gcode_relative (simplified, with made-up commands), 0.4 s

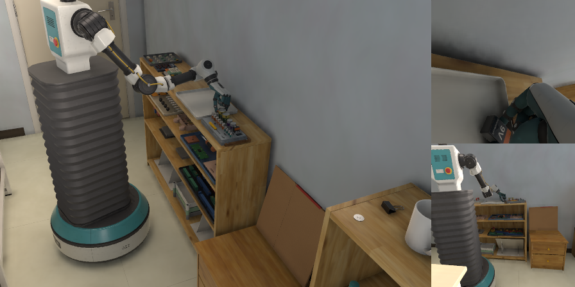R 479 -497 889, -30 -17 -94, 49 -87 0, 12, tips 15 26 124, 15 63 126, 7 43 73, -10 40 64, -21 39 58. Base. Camera -703 -1806 1723, 57 65 -50, 76 -65 3

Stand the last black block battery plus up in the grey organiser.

G91 G1 X-0.6 Y5.8 Z14.1 A0.0 B0.0 C0.0 S0.0
M100 (thumb) -0.4 -7.1 1.7
M100 (index) -1.2 7.7 2.4
M100 (middle) 0.1 0.2 -2.4
M100 (ring) 0.0 0.0 -2.6
M100 (little) 0.2 -0.1 -2.4
